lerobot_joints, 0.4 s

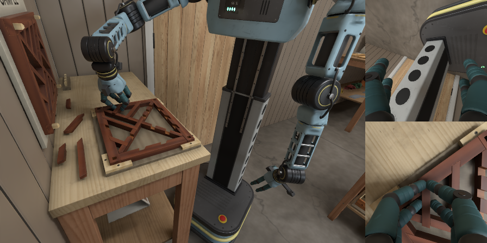R joints 49 48 -69 89 -113 101 98, 410 -300 912, -31 -18 -93, -51 86 0, 0, tips 19 -7 130, 19 7 131, -19 13 131, -19 -14 131. L joints 5 8 -42 6 -107 47 -49, 26 232 562, -51 -32 -80, 84 -37 -39, 112, tips 19 66 131, 19 -66 131, -19 -66 131, -19 66 131. Torso joints 822. Base. Camera 760 237 1220, -70 -49 -52, -60 80 6
{"right_j1.pos": 49.1, "right_j2.pos": 48.3, "right_j3.pos": -68.6, "right_j4.pos": 89.3, "right_j5.pos": -113.2, "right_j6.pos": 100.5, "right_j7.pos": 97.7, "right_grip.pos": 0, "right_thumb_x.pos": 18.7, "right_thumb_y.pos": -6.6, "right_thumb_z.pos": 130.3, "right_index_x.pos": 18.6, "right_index_y.pos": 6.8, "right_index_z.pos": 130.5, "right_middle_x.pos": -18.6, "right_middle_y.pos": 13.3, "right_middle_z.pos": 130.8, "right_ring_x.pos": -18.6, "right_ring_y.pos": -13.6, "right_ring_z.pos": 130.9, "left_j1.pos": 4.5, "left_j2.pos": 8.5, "left_j3.pos": -41.7, "left_j4.pos": 5.5, "left_j5.pos": -106.6, "left_j6.pos": 46.6, "left_j7.pos": -48.9, "left_grip.pos": 100, "left_thumb_x.pos": 18.6, "left_thumb_y.pos": 66.0, "left_thumb_z.pos": 131.1, "left_index_x.pos": 18.6, "left_index_y.pos": -66.1, "left_index_z.pos": 131.0, "left_middle_x.pos": -18.6, "left_middle_y.pos": -66.1, "left_middle_z.pos": 131.0, "left_ring_x.pos": -18.6, "left_ring_y.pos": 66.0, "left_ring_z.pos": 131.1, "t1.pos": 821.7, "forward.pos": 0.0, "left.pos": 0.0, "turn_left.pos": 0.0}

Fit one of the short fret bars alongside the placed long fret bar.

{"right_j1.pos": 48.8, "right_j2.pos": 47.8, "right_j3.pos": -68.9, "right_j4.pos": 88.4, "right_j5.pos": -113.7, "right_j6.pos": 99.8, "right_j7.pos": 97.4, "right_grip.pos": 0, "right_thumb_x.pos": 18.7, "right_thumb_y.pos": -5.0, "right_thumb_z.pos": 129.6, "right_index_x.pos": 18.6, "right_index_y.pos": 3.9, "right_index_z.pos": 128.6, "right_middle_x.pos": -18.6, "right_middle_y.pos": 9.1, "right_middle_z.pos": 128.8, "right_ring_x.pos": -18.6, "right_ring_y.pos": -9.6, "right_ring_z.pos": 128.8, "left_j1.pos": 4.5, "left_j2.pos": 8.5, "left_j3.pos": -41.7, "left_j4.pos": 5.4, "left_j5.pos": -106.6, "left_j6.pos": 46.6, "left_j7.pos": -48.9, "left_grip.pos": 100, "left_thumb_x.pos": 18.6, "left_thumb_y.pos": 66.1, "left_thumb_z.pos": 131.0, "left_index_x.pos": 18.6, "left_index_y.pos": -66.1, "left_index_z.pos": 131.0, "left_middle_x.pos": -18.6, "left_middle_y.pos": -66.1, "left_middle_z.pos": 131.0, "left_ring_x.pos": -18.6, "left_ring_y.pos": 66.1, "left_ring_z.pos": 131.0, "t1.pos": 821.7, "forward.pos": 0.0, "left.pos": 0.0, "turn_left.pos": 0.0}
